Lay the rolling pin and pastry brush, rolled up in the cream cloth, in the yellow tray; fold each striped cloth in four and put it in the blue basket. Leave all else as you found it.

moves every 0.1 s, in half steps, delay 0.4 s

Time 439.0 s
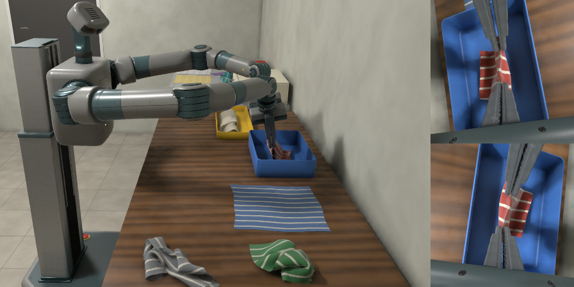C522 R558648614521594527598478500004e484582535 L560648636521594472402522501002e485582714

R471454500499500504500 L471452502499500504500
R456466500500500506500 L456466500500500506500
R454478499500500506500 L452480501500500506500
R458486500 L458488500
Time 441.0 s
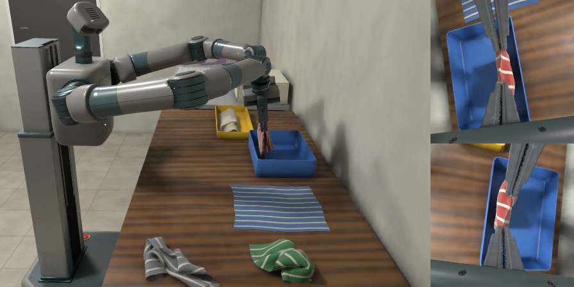C522 R549634614516595527599483500004e481575532 L551634636516595473401517501002e482574717

hold
hold
hold
hold
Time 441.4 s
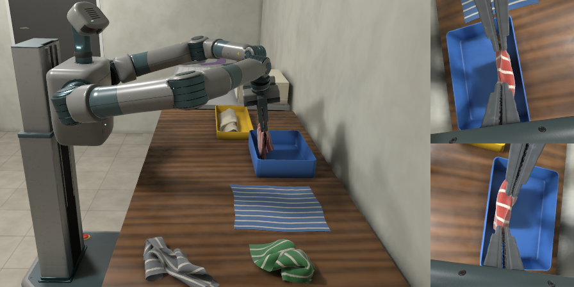C522 R549634614516595527599483500004e481575532 L551634636516595473401517501002e482574717

hold
hold
hold
hold
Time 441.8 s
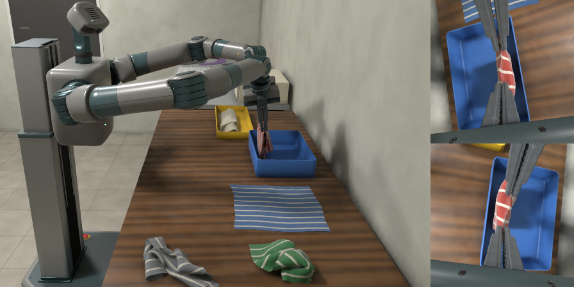C522 R549634614516595527599483500004e481575532 L551634636516595473401517501002e482574717

hold
hold
hold
L496498501
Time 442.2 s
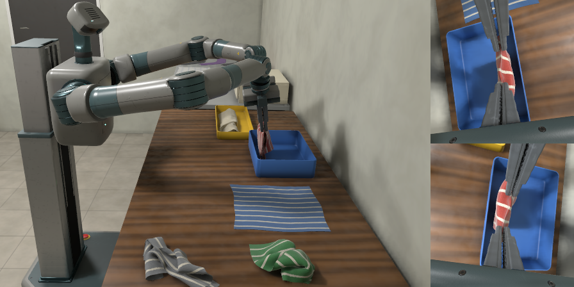C522 R549634614516595527599483500004e481575532 L551634636516595473401517501002e482574717

R492498500 L492498500 B502500500
R485498500 L486498502 B505500500
R481498499e496494495 L482498501 B508500500
R477500498 L475500501 B511500500
R470498498 L469498501 B513500500
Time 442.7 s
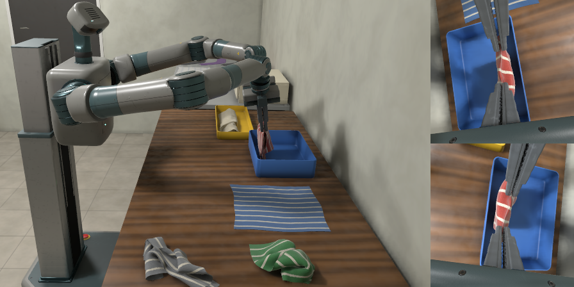C522 R549634614516595527599483500004e481575532 L551634636516595473401517501002e482574717

R464498498 L465496500 B514500500
R460498499 L461498501 B515500500
R458498500 L458496500 B515500500
R458498500 L458498500 B516500500
